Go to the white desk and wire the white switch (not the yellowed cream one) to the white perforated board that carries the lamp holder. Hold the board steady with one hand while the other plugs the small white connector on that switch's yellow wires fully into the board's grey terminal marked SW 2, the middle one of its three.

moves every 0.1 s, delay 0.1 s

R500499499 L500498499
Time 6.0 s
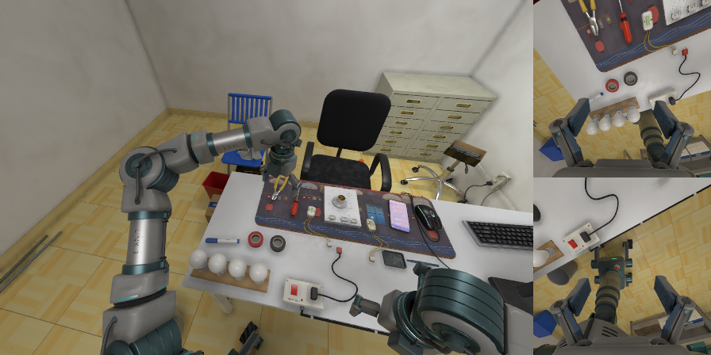C547 R557623260500600501581501441096e612582204 L511620350500600500581500441096e435577325

B504497504
B513490515
B525481530
L504500499 B537474543
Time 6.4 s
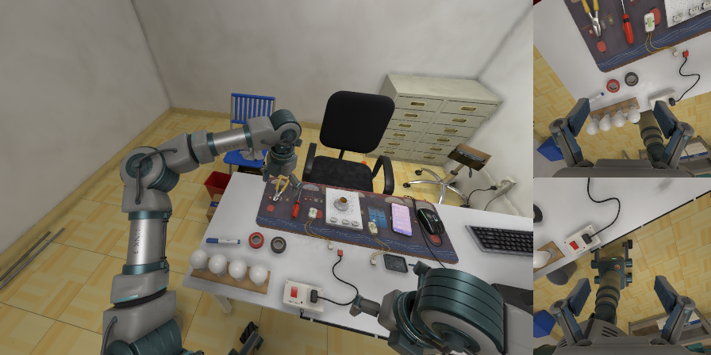C547 R558623260500600500581500441096e615582204 L512620350500600500581499441096e438577325

B544469550
R503499498 B546468552
B544470550
B537475542
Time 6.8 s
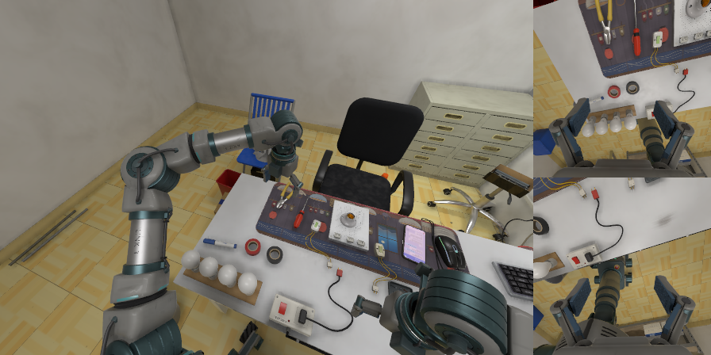C547 R557623260499600500581501441096e609582200 L511620350500600500581500441096e435577325

B526482531
B513491516
hold
hold
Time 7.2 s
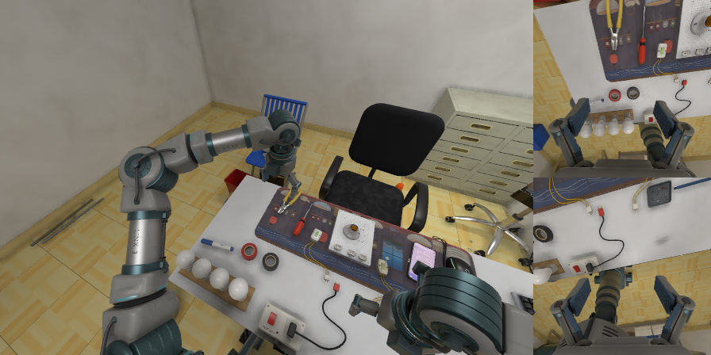C547 R556623260499600500581501441096e610582205 L509620350499600499581500441096e432577325

hold
hold
hold
hold
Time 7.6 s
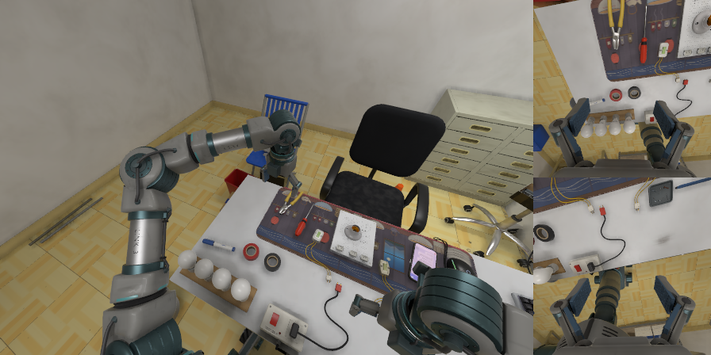C547 R557623260500600500581500441096e612582204 L511620350500600499581500441096e435577325

hold
hold
hold
L508504491498499501460
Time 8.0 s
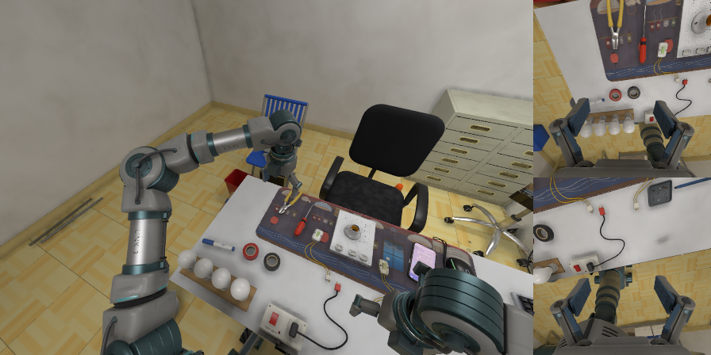C547 R557623260500600500581501441096e612582204 L511620350500600500581500441096e435577325

L517510481496498502460
L526517472494497503460
L532522466492496504460e534505503
L534526464490495504463e539506502
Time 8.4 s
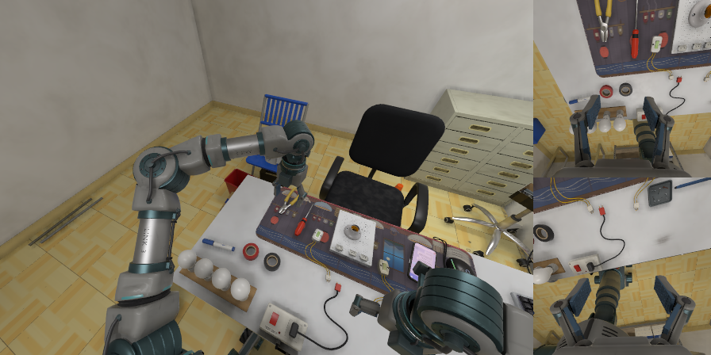C547 R557623260500600500581500441096e612582204 L519626341496600493583499444058e442578326

L534527464490495505500
L533529465490494505500
L532530465489494504500
L530532467488494504500
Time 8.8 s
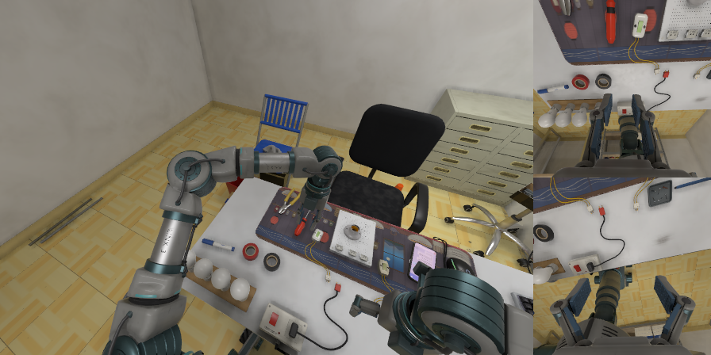C547 R557623260500600500581501441096e612582204 L533638326489597478587498451032e457581326

L529534468488494505500e538524499
L527537470488493505500e538527498
L525539472487493505500e537532497
L523544475486493506500
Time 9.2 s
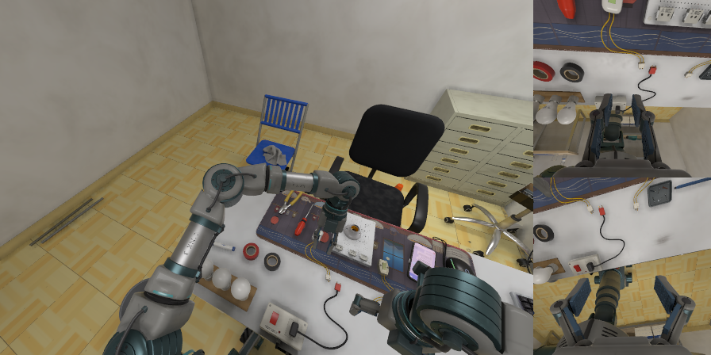C547 R557623260500600500581500441096e612582205 L546654314485590460592498460032e473591327

L520543479486493506500
L514538483488493505500
L508531488490494504500
L504522493493496502500
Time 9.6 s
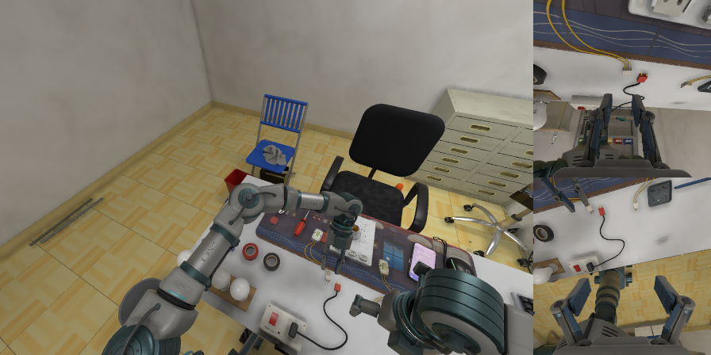C547 R557623260500600500581501441096e611582204 L553671305481579441595500470032e485607324

L502513497496498501500
L500505499
L499500499500499500500
hold
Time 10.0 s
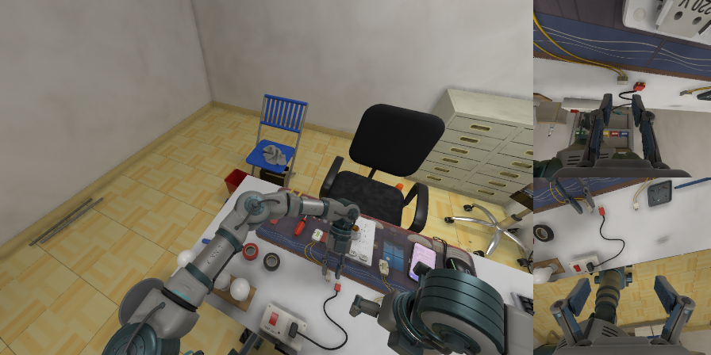C547 R557623260499600500581501441096e612582204 L555677304482575437596500472032e488614324

hold
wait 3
L497498499
L497497499
hold
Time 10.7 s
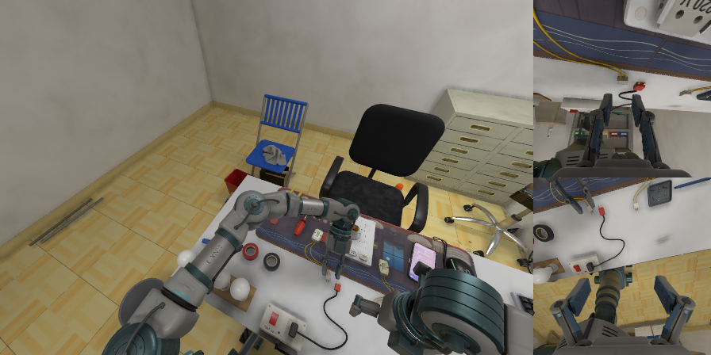C547 R557623260499600500581501441096e612582204 L554677304482575437596500473032e488614324

hold
hold
L499504500497500500500
L499509500494500501500
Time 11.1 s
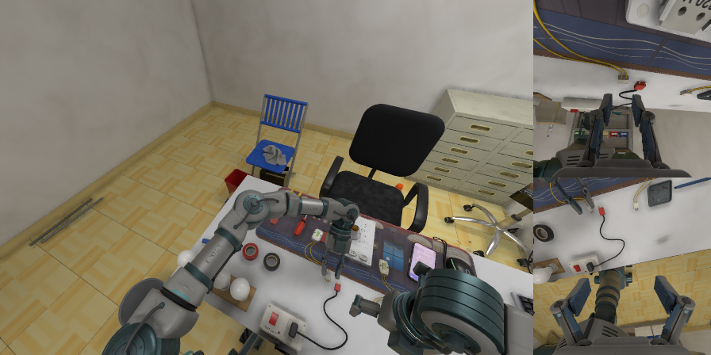C547 R557623260499600500581501441096e612582204 L554676304482575436596500473032e487614324

L499512500493500502500
L499512500493500502500
L499510500495500501500
L499507499
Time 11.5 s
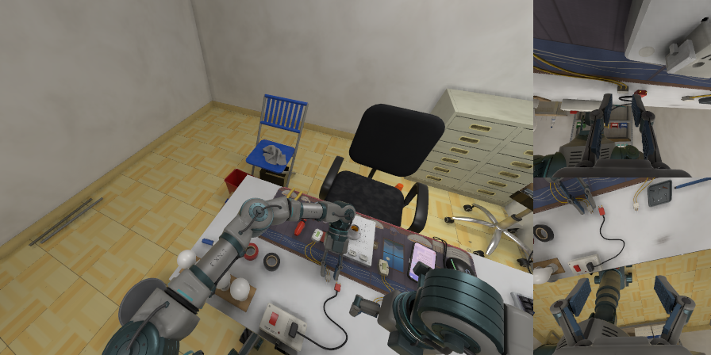C547 R557623260499600500581501441096e612582204 L554682304480568429596500473032e490621322

L499504499
L499503499500500500500
L498502499
L498502499
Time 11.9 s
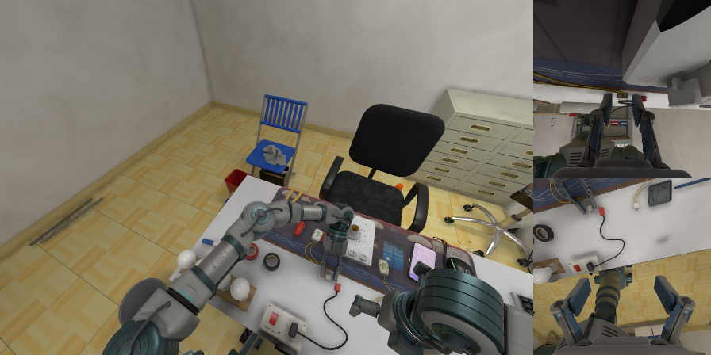C547 R557623260500600500581501441096e612582204 L555685304480567428596500473032e491624321

L498501500
hold
hold
L498501500500500500468
hold
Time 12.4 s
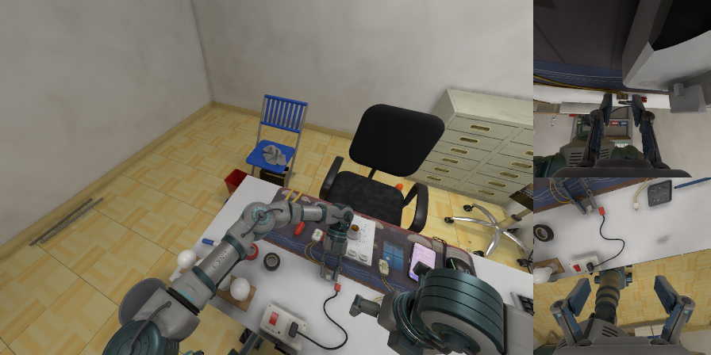C547 R557623260499600500581501441096e612582204 L555685304480567428596500473032e492625321

hold
L499501499
hold
hold
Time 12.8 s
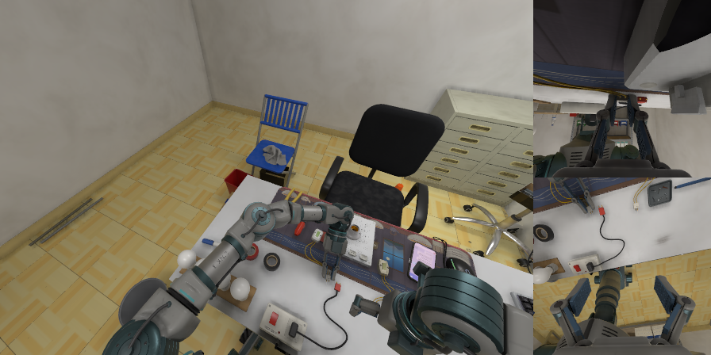C547 R557623260499600500581501441096e612582204 L555685304480566428596500473017e492625321

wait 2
R507501506500500500460 L499496499504500498500
R517504513500500500460 L500491499509500496500e496483505
R526508520500500500460 L502487500513501495500e494473504
R531509525500500500460 L503486501516502494500
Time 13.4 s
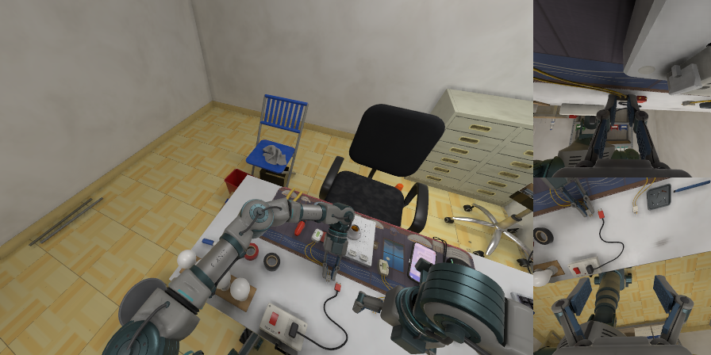C547 R560624263499600500581501441089e613584204 L555684304481571432596499473017e490621322

R534511528501500500460 L504487502518502493500
R534512529502500500460e503512506 L506488503518501493500
R533513529503500501467 L507489504517501493500
R532514529504499502500 L508489504517502493500
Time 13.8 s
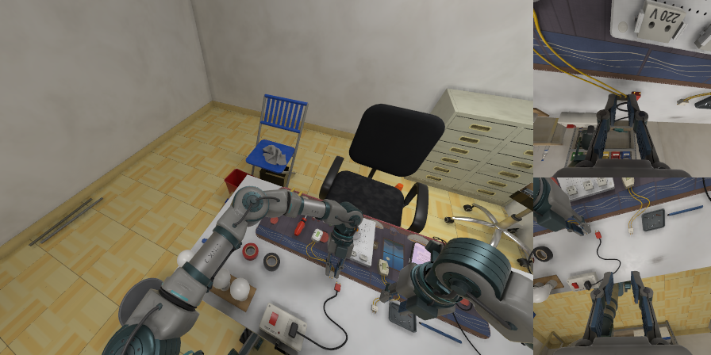C547 R575629274498600500581502441022e614590206 L557679305487587453595498470017e487608323

R531516530505499503500 L509492505518502493500
R530516531506500503500 L510492506518501493500
R528517532506500504500 L511492506518501493500
R526518532506499504500 L511493506518502494500
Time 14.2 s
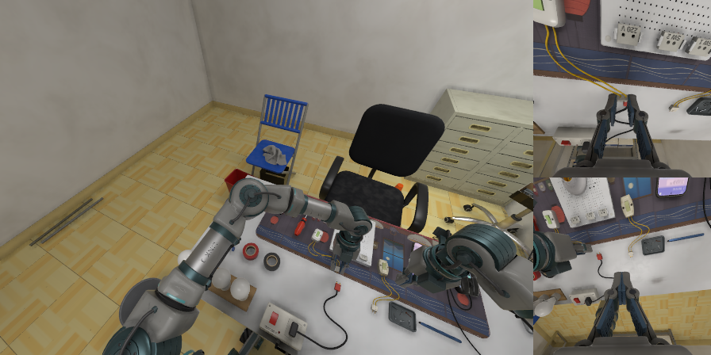C547 R589637287493600506581509442000e616597209 L562676308496597477594496467017e487598321

R524520533507499504500e498515514 L511494506517502493500
R522522534508499505500 L511495507517502493500e509481486
R518524534509499506500 L511496507518502493500e511482484
R513526534510499507500 L511496507518501493500
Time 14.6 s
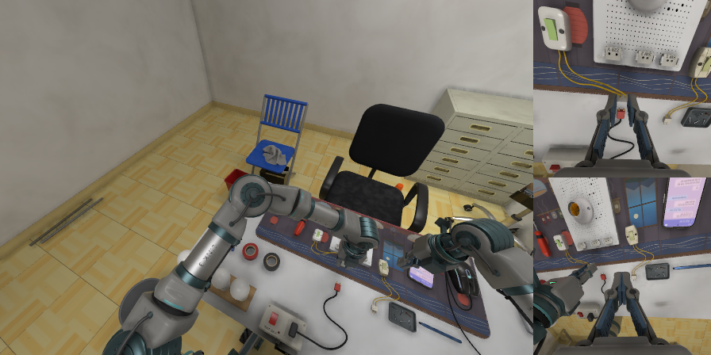C547 R600646301485598514581520444000e615603214 L567674310505600503593496463017e489589316

R507530533511499508500 L510498506518501493500
R500532532512498509500 L510498507518502493500
R492533528513498510500 L509499506518502493500e513498488
R486532524513499510500 L509499506517502493500e512504492
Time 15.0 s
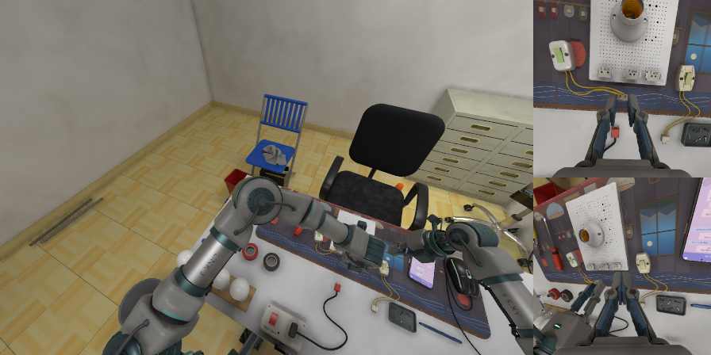C547 R604658315472592527578538450000e613614220 L572673313515595529592497460017e494582309

R484528517512499509500 L508500506517502493500e511508495
R484522511511499508500 L507501505517501493500e511515499
R487514507508499506500 L505500503515501494500e509516501
R490510504505499504500 L503500503511501496500e508510498
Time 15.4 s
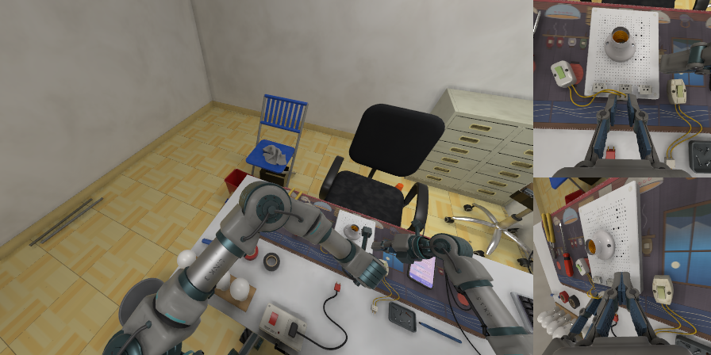C547 R599671323460582540573555460000e613626221 L576674316525582551590499457017e498584307

R493506503 L502500503507501498500
R495503501 L501499503
L500499501501500499500
R498499500
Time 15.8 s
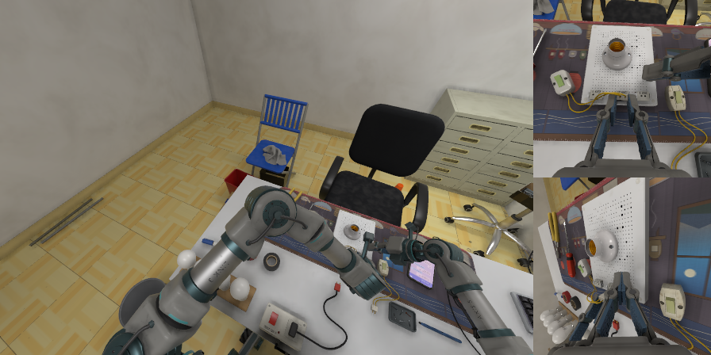C547 R596675325457579543571560463000e613630221 L578675318529575560590500456017e500586306

hold
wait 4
R498497499
hold
hold
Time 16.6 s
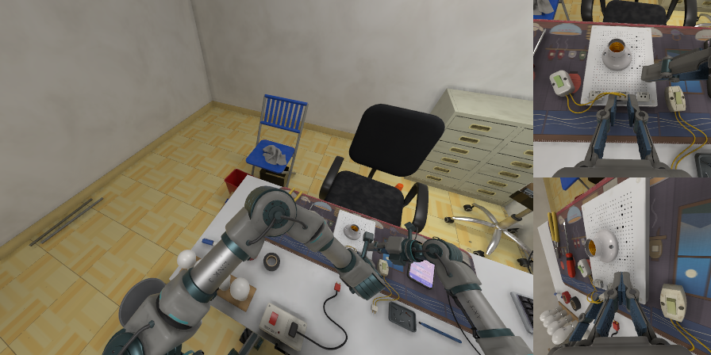C547 R596675325457579544571560463000e613630221 L578675318529575560590500456017e500586305

R499498499
hold
L499498500
R500505501 L500499502e500509505
R502512503 L501500505e500514508
R502513503 L501501504e501514507
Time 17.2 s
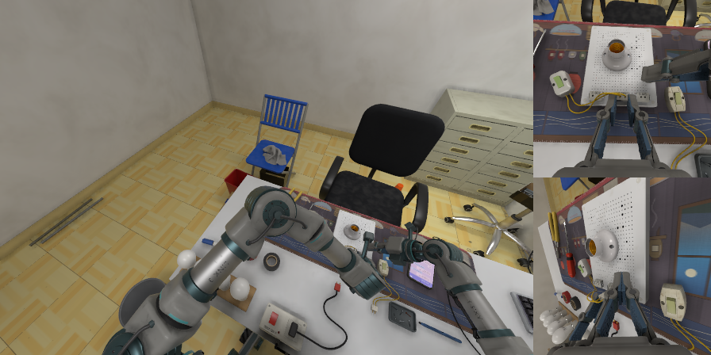C547 R596676325457579544571560463000e613630221 L578675318529575560590500456017e500587306

R500506501 L500500502e499510506
R498502499 Le500508504
hold
hold
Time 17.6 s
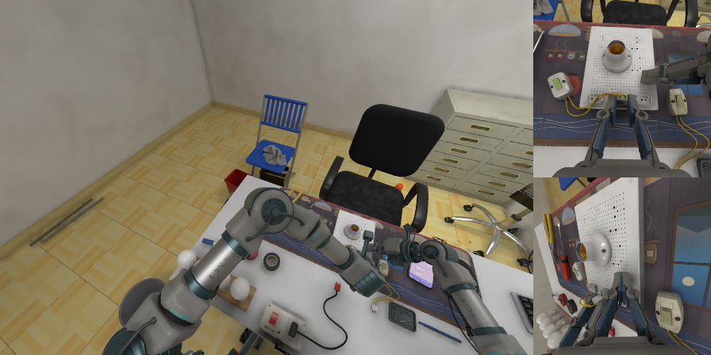C547 R597680326457579544571560463000e612632223 L579676319529575560590500456017e500590309

hold
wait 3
L499499500
L499500500
L499501500
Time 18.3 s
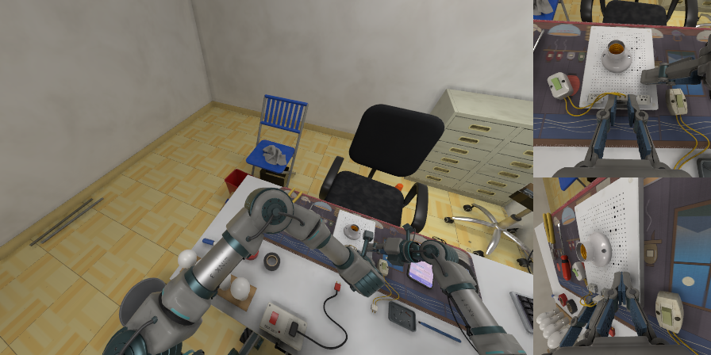C547 R597680326457579544571560463000e612632223 L579676320529575560590500456017e500591309

L499502500
L499502500
L498503499
hold
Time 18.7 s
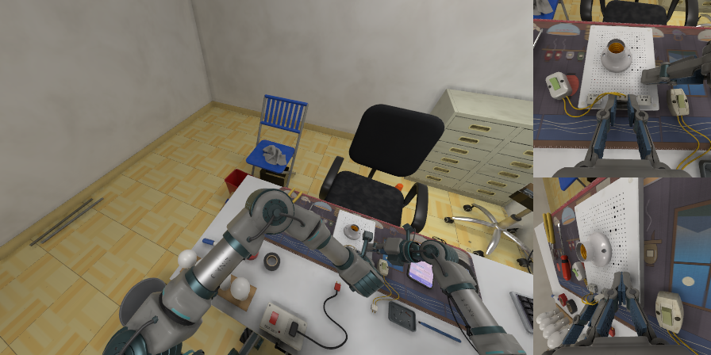C547 R597680326457579544571560463000e612632223 L579677320529574560590500456017e500591309

hold
hold
L499503499
L499505499
L498506499
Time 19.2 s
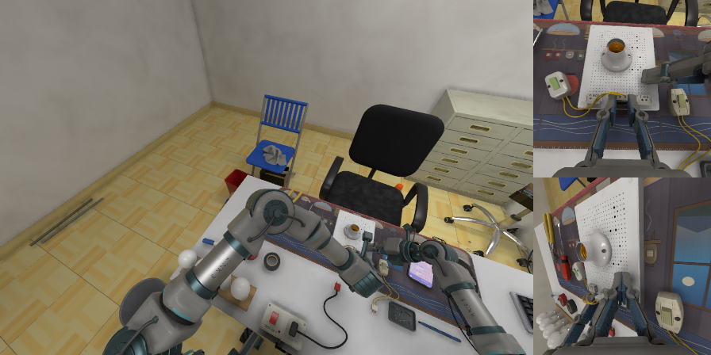C547 R598680326457579544571560463000e612632223 L579678320530574560590500456017e500592309

L498507499
hold
hold
L498501499
L498499499
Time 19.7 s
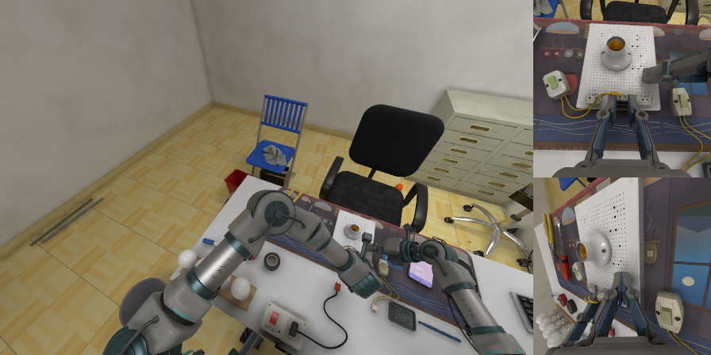C547 R598680327457579544571560463000e612632223 L579679320530574561590500456017e501593309

L498497499
hold
L498497499
hold
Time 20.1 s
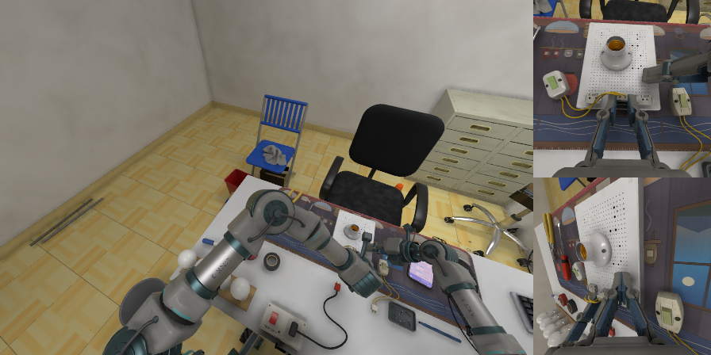C547 R597680326457579544571560463000e612632223 L579679320529575560590500456017e500592309

hold
L498497499500500500515
hold
hold
L499500500
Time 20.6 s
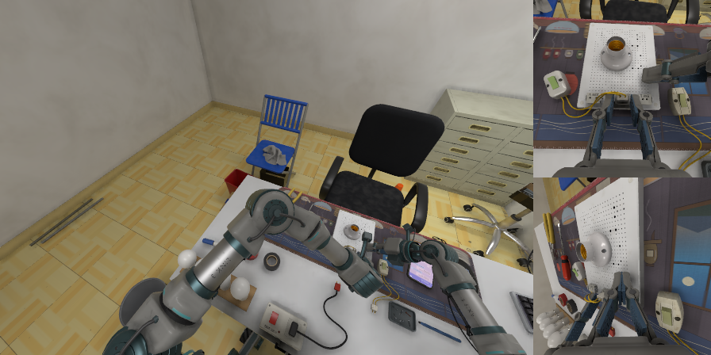C547 R597680326457579544571560463000e612632223 L579678320529575560590500456032e500592309

hold
L499499500
L498495497499500500500
L495491492498500501500
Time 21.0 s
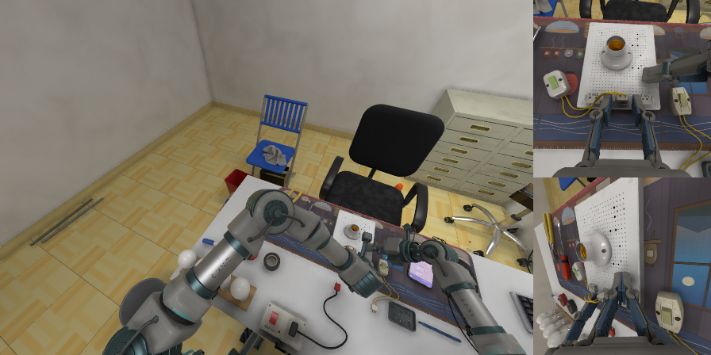C547 R597680326457579544571560463000e612632223 L579678320529575560590500456032e500592309

R498496499 L491482485495500503500
R499488498 L488469477492499504500
R501474495 L486459473490499505538
R504463491 L485456472490500505500
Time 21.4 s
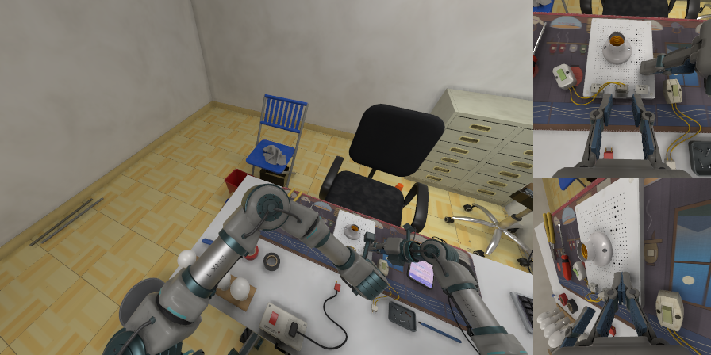C547 R597678326457579543571560463000e612631222 L576671313526580554590500457032e497586309

R507459487500500500540 L487459477491500504500
R510460482500500500540 L491468483493499504500
R510467481500500500540 L494479490
R509476484500500500540 L497490495498500501500
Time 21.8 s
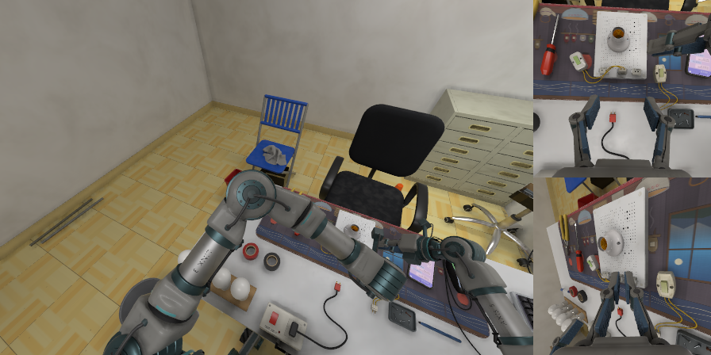C547 R601662321457579544571560463016e616624217 L571655304521587544590500457070e491578309

R505484490500500500535
R501492496
hold
hold
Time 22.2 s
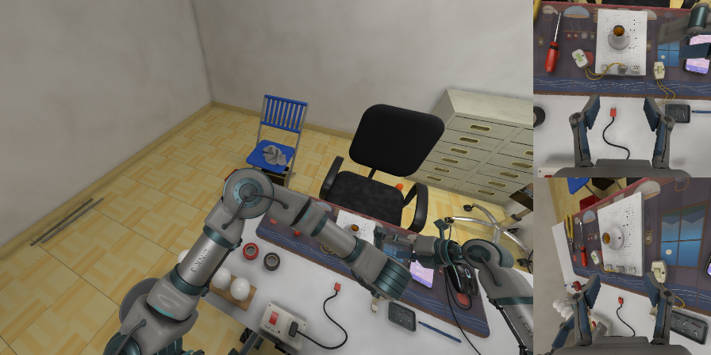C547 R603656316457579544571560463070e617621213 L571653302520588542590500457070e490577309

hold
hold
hold
hold
